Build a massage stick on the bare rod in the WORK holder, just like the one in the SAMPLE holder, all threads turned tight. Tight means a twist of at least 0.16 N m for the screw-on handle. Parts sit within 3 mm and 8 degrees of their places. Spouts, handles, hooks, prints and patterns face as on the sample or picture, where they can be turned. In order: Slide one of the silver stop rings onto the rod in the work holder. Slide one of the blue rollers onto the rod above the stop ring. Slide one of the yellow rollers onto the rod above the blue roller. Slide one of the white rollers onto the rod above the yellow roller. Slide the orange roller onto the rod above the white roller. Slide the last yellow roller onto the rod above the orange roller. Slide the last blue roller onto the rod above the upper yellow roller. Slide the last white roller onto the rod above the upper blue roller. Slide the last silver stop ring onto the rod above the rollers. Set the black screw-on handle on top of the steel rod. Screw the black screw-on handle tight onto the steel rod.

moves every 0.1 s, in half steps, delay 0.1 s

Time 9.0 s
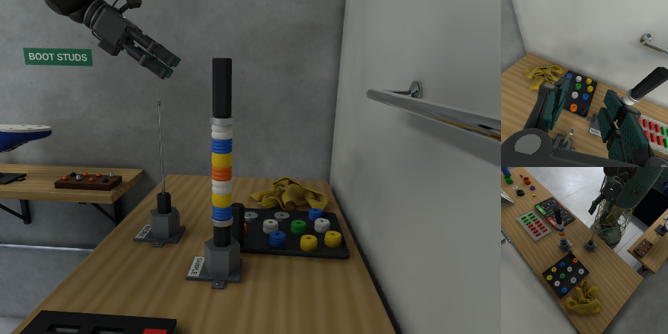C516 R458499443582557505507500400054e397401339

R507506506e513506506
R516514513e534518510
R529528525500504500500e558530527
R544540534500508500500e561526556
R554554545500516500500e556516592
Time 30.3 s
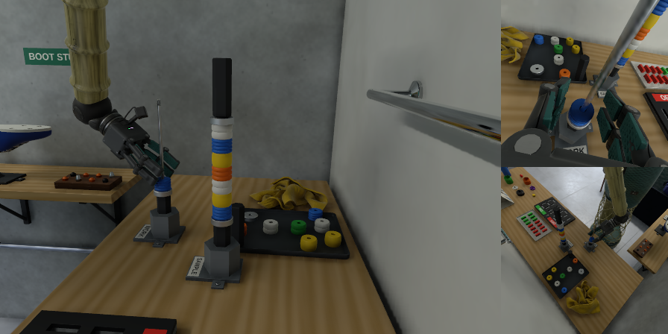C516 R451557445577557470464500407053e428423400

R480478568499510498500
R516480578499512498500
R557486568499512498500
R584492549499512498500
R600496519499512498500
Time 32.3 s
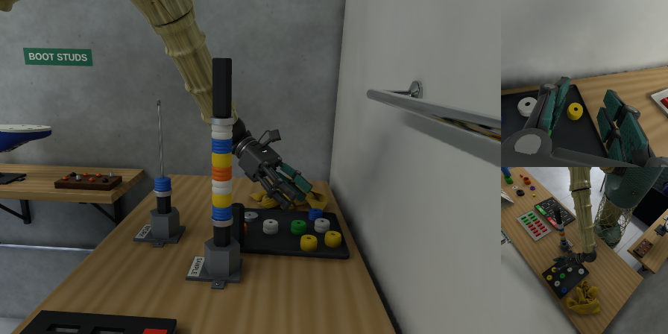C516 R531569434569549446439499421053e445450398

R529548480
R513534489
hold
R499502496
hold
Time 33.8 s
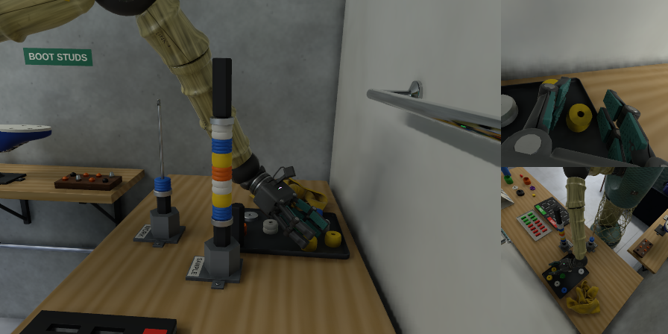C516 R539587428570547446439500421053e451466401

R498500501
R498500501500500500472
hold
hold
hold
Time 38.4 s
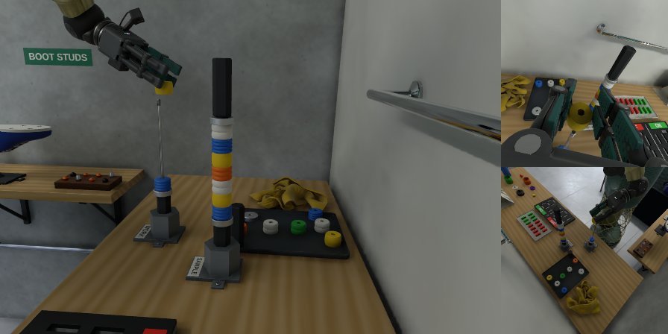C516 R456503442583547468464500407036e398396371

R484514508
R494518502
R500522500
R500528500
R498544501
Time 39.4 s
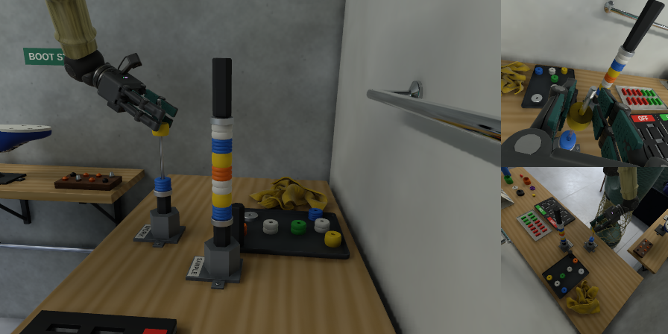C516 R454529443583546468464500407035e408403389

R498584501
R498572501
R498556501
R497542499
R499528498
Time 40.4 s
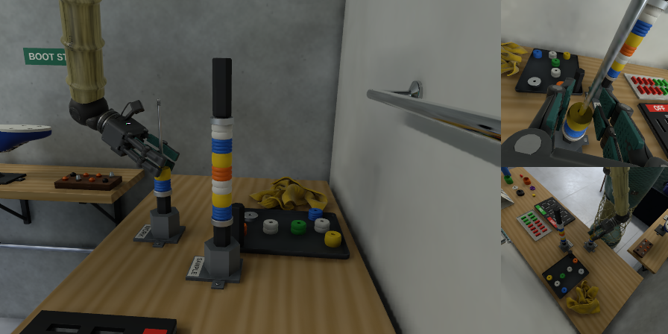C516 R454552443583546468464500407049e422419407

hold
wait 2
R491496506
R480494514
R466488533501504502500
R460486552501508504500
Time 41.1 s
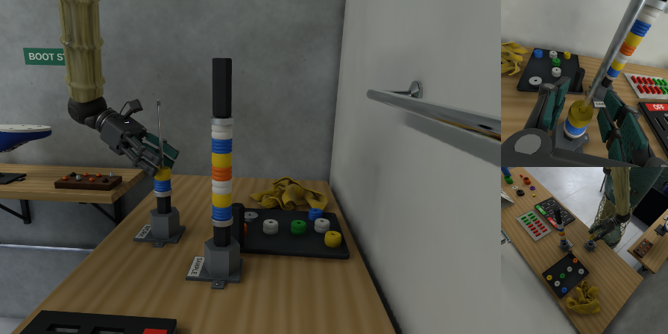C516 R452552445583547468464500407054e421419408

R487492572501514504500
R523500581501518504500
R560508575502518506500
R582512560503518503500
R595516534503520501500
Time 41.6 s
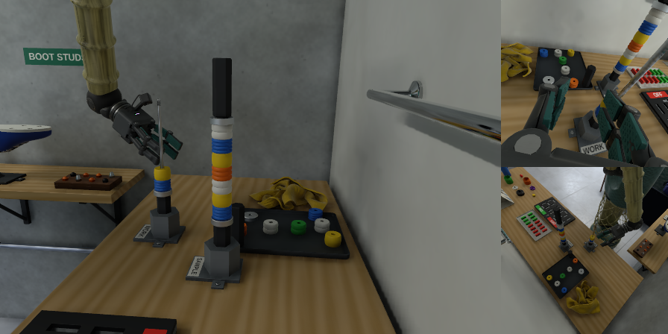C516 R453550463576550459452500412054e421423419

R601520512501520502500
R604522491501518502500
R604524476502516499500
R602526469502516499500
R601530467502516499500
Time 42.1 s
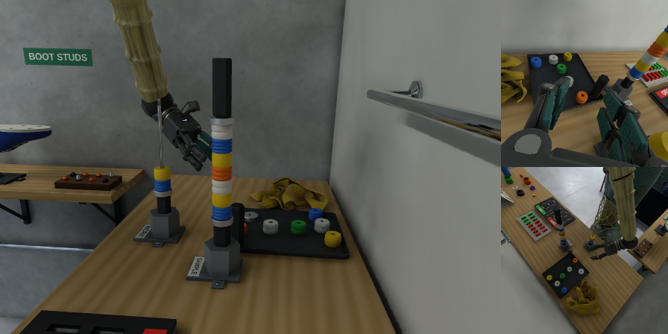C516 R480556465566552446437500422054e430434419

R600534465503516501500
R598538464503516501500
R593544463503516501500
R586554466503514501500
R568562471503512503500
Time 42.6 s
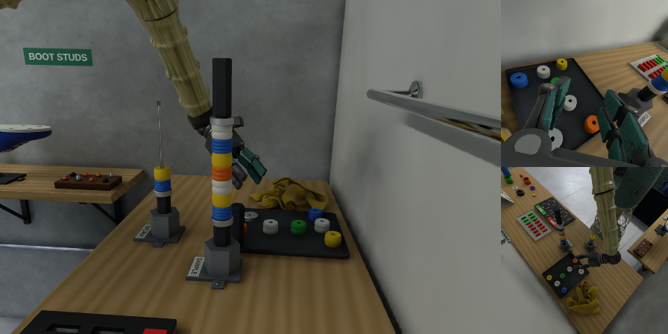C516 R506565456556554437425500434054e440448416

R548564475503510503500
R527552481
R511534489
R502514495
R499504498
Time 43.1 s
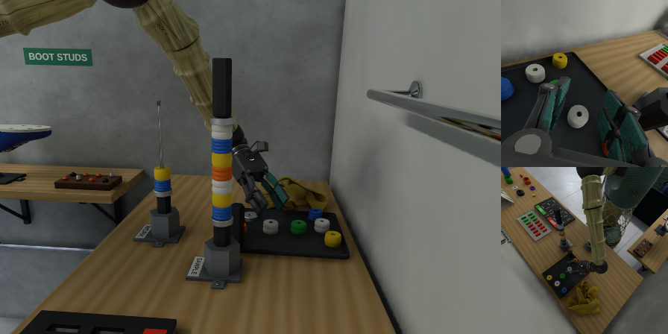C516 R517579451550556434420499440054e446461416

hold
hold
hold
R500508496
R503520492502502499500
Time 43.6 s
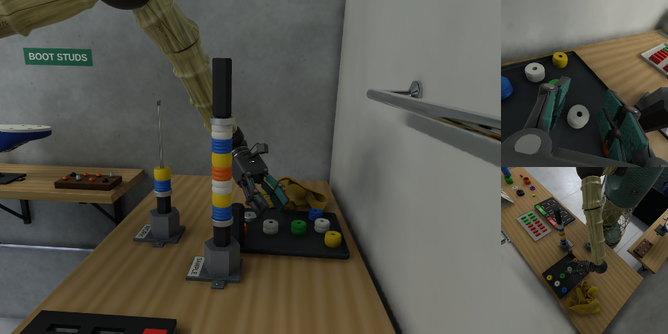C516 R517580450550556434421500439054e446462415

R505530490
R505532491
R502526495
R499520498
R499514498
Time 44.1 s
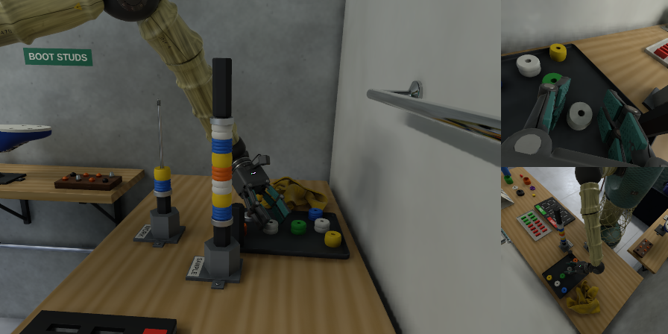C516 R518588448550557434420500440054e448466416

R500508500
R500504500
hold
R498500501500500500472
hold
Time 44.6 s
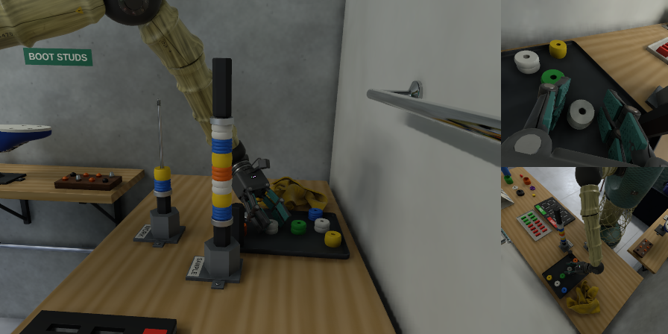C516 R518589448550557434420500440053e448468416

hold
R500498500
R500496500
R498486501
R495472504500498500500
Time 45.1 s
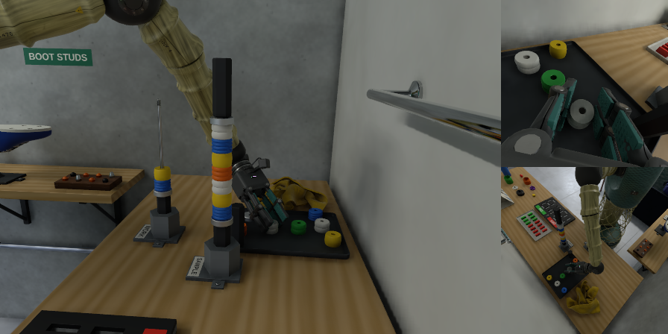C516 R518589448550557434420500440036e448468416

R489444504500494500500
R480420504500488500500
R470404499500486500500
R460396496500484500500
R457396495500484500500
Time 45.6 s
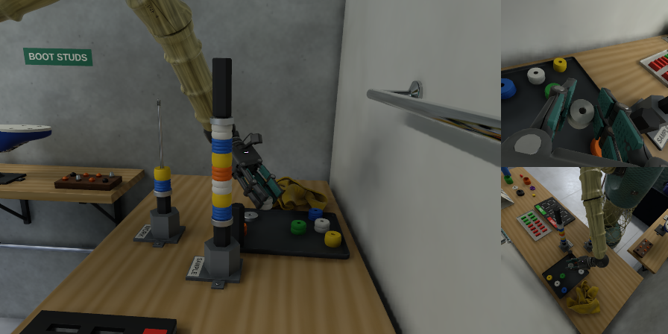C516 R513571448556557439426501433036e444454410

R453396495500486500500
R450398494498486501500
R450400492498486501500
R447400491500486500500
R445402492500484500500
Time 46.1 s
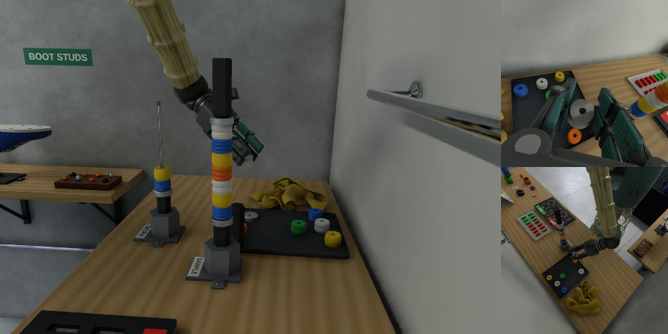C516 R500543447564557449437501422036e434430396

R441404491498484501500
R438406490498484501500
R436408491500484500500
R432410490499484498500
R427416488497484499500
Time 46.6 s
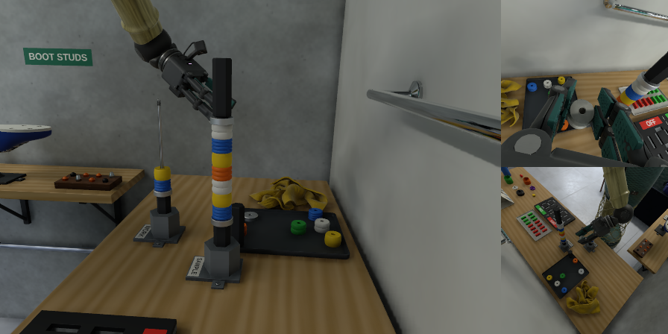C516 R484518444572557460451501413036e419412379

R422426488498484501500
R418448487500486500500
R419472487500488500500
R441494491
R464506497498496501500
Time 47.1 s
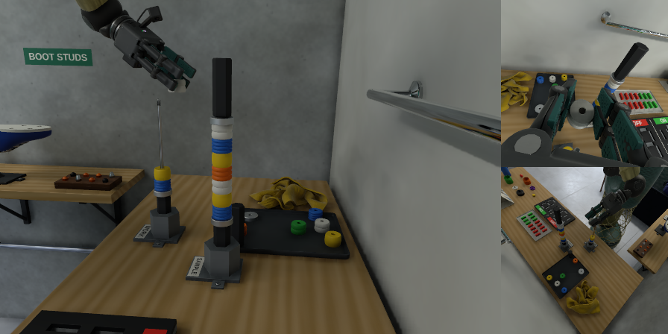C516 R463504441577556470463501407036e404401364

R485508500
hold
hold
hold
hold
hold
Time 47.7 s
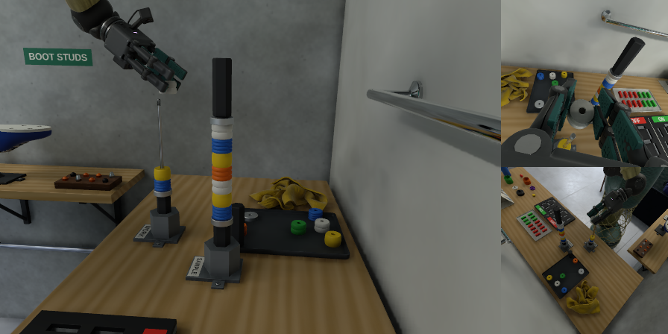C516 R460505441577556470464500407036e403400363

R489498504
R480500508
R475504512
R475508512
R483512507
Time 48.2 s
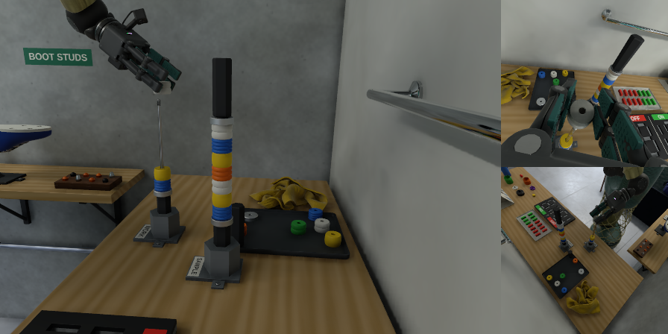C516 R456506442577556470464500407036e402399365

R493516503
R498518501
R500522500
R498534501
R498548501
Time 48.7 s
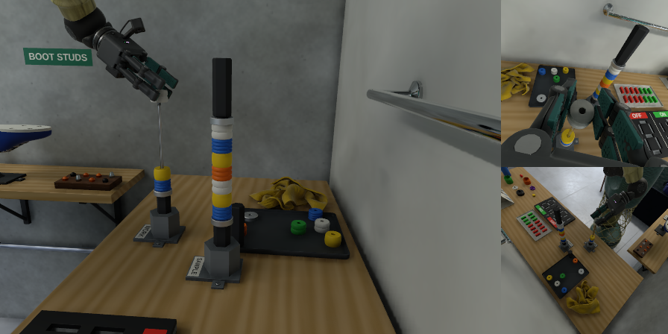C516 R454511443577556470464500407036e403399369

R500570500
R500588500501500502500
R500592500
R500586500
R498576501
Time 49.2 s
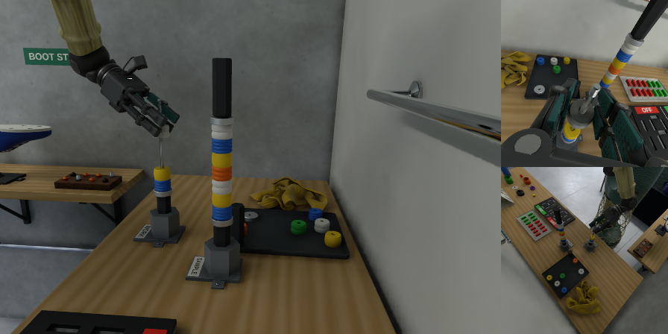C516 R454532443577556470464500407036e413406381

R498564501
R498550501
R498540501
R500526500
R500516500
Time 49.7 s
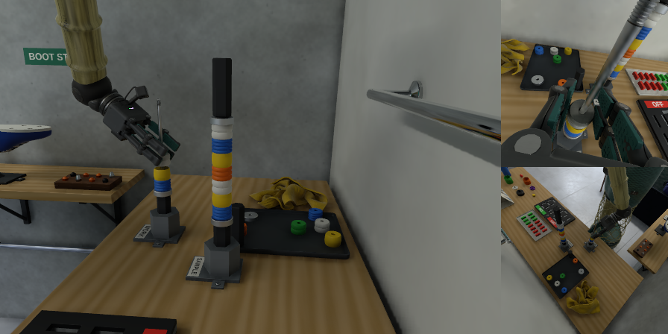C516 R454547443577556470464500407036e421415392

hold
R498500501500500500518
hold
hold
hold
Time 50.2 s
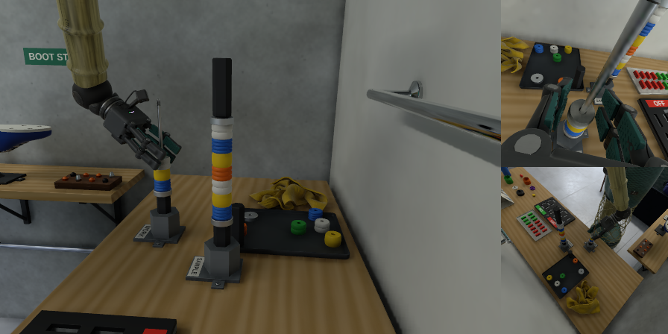C516 R454548443577556470464500407053e422416393

hold
hold
R491496504
R479490513500502500500
R464484529499510498500
R461480548499520498500
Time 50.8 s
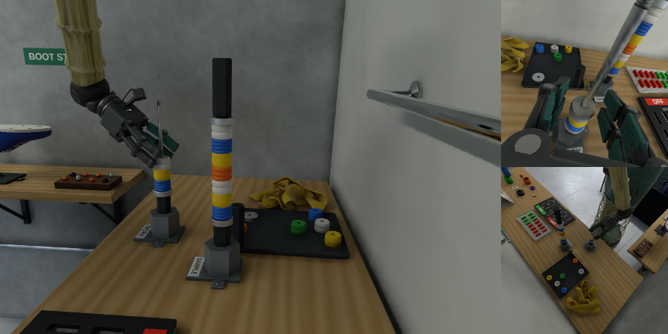C516 R451546445577556469463500407054e422416394

R485486570499526498500
R516494584497530499500
R551508575498532501500
R577520554500532500500
R591530518500530500500
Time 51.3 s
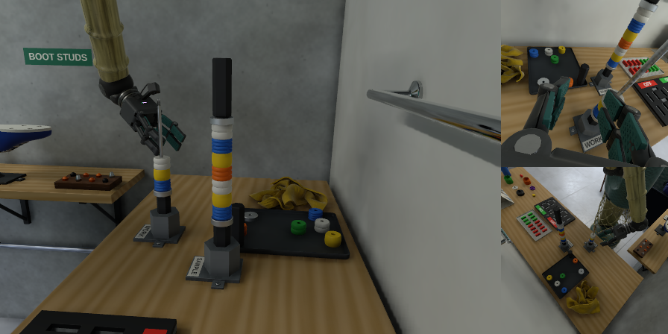C516 R455545463566555450440500420054e420420413

R595536491502530499500
R597540473502530499500e549558494
R593544463502528499500e549560489
R587548459502530499500e548560490
R584552456502532499500
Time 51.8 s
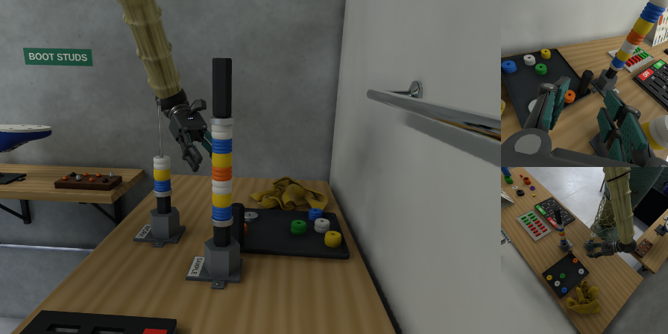C516 R479556459549556433420500441054e431435416

R577556457503534501500
R567560458503534501500
R549564466503530501500
R530562471502524499500
R514548482502516499500
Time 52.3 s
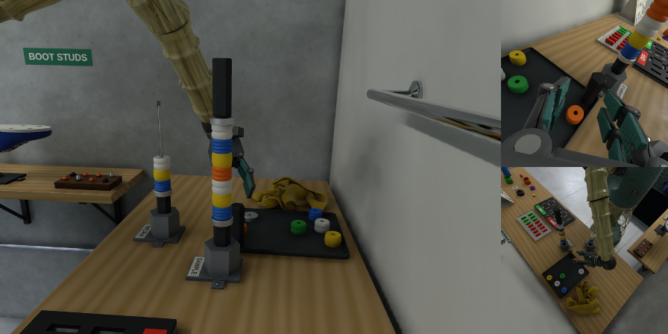C516 R497572448526558423405500468054e443453415

R506530489
R500514496
hold
hold
hold
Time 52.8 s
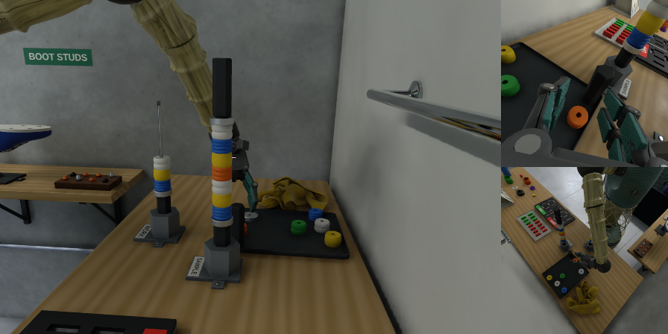C516 R498578446522558422404500472054e445459415

R499504498500504500500
R500510494500506500500
R499520492500510500500
R500526489500512500500
R501528491500510500500
R500524494500506500500
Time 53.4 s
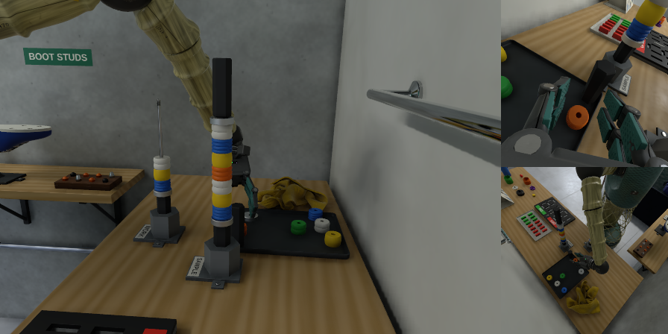C516 R498581444517558421402500479054e447463416

R499520496500504500500
R499516498
R500512500
hold
hold
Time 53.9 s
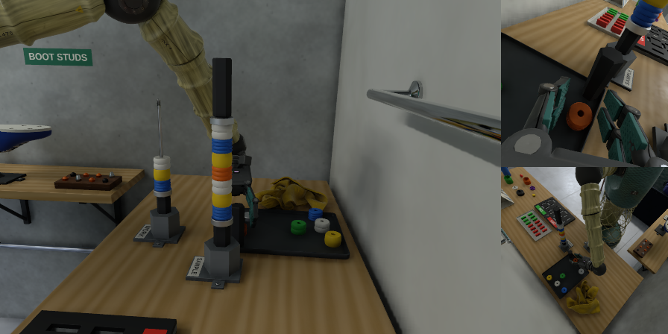C516 R498587443514558420402500483054e448467416

R498500501500500500472
hold
hold
hold
R500496500
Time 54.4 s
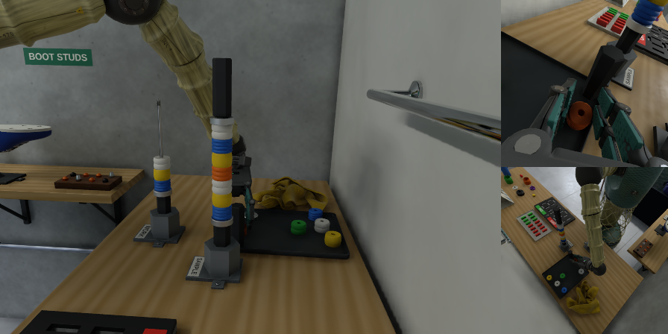C516 R498587443514558420402500483036e448468417

R499488503
R499474503500498500500
R496450506500490500500
R492428507500482500500
R488410507500476500500
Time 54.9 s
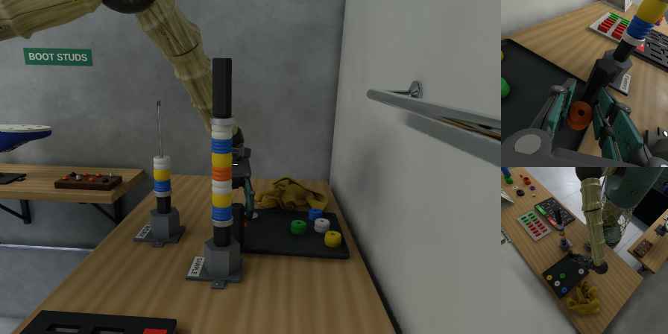C516 R498580444518558421403500477036e447463415

R483400507500470500500
R480396504502470499500
R477396502500470500500e465414449
R477396501501470502500e462418446
R475398501500470500500e457420446
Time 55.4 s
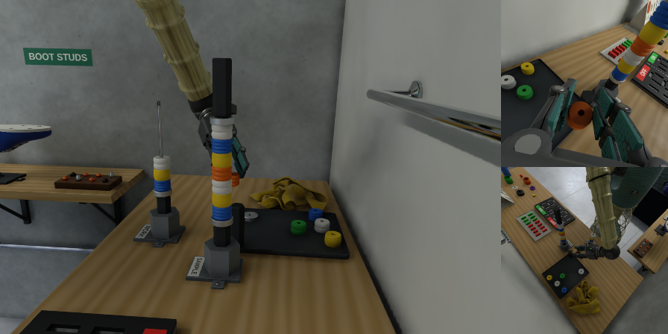C516 R493553445539559430412500452036e438440405

R472398500500470500500
R470400499498470501500
R466400496498470501500
R461402494499470498500
R456404492499470498500
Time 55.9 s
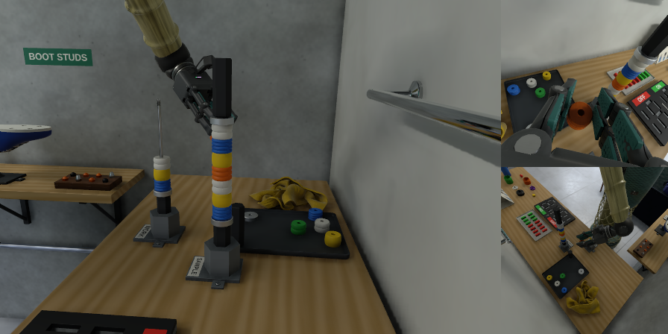C516 R485526445558559444430500428036e426419389

R451408489497470499500
R444416488497470499500
R435426487499470498500
R428450487500472500500
R429474489500476500500
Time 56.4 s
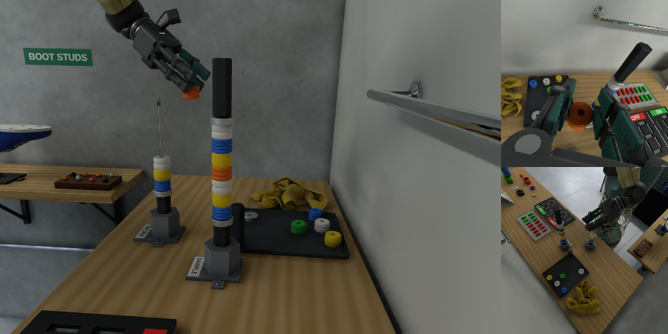C516 R470504442573558462454501411036e410404368

R448496493500482500500
R469506497499490503500
R487508501
R496504501
R498500501500500500500
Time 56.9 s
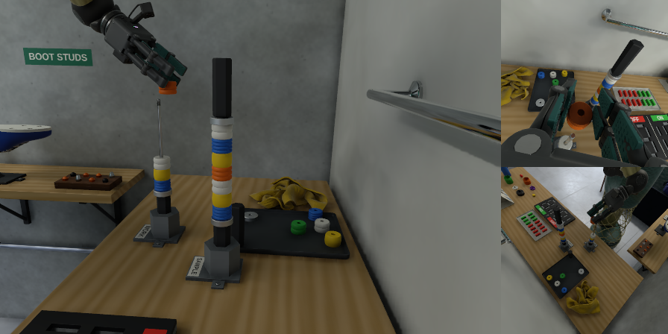C516 R460503441576558471464500407036e404401359

hold
hold
R491500504
R480502508
R472502511
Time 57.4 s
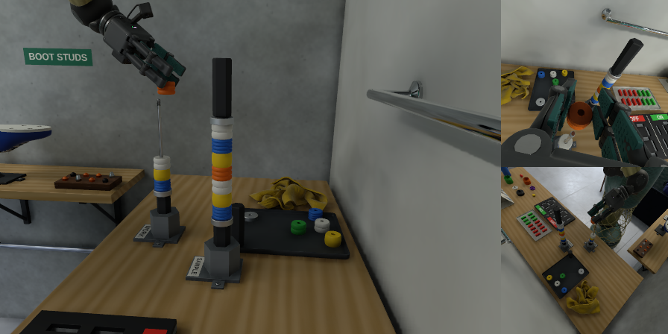C516 R458503441576558471464500407036e404401359

R474506510
R484512508
R495518504
R500520500
R499526498
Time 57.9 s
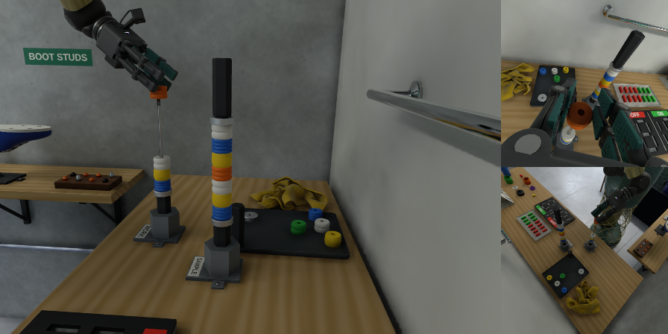C516 R454506443576558471464500407036e404400363

R498542501
R498560501e533522530
R500582500
R502590499
R498582501
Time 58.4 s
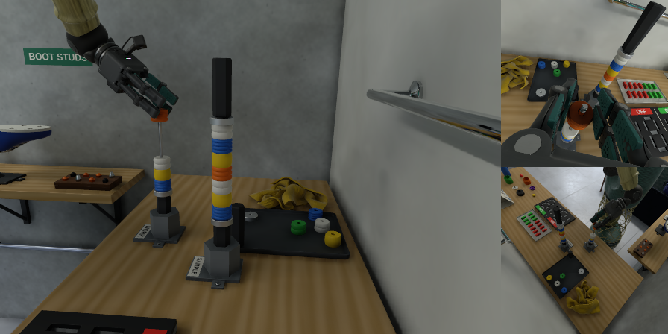C516 R454521443576558471464500407036e411405370

R496568501
R498554501
R500544500
R500528500
R498516501
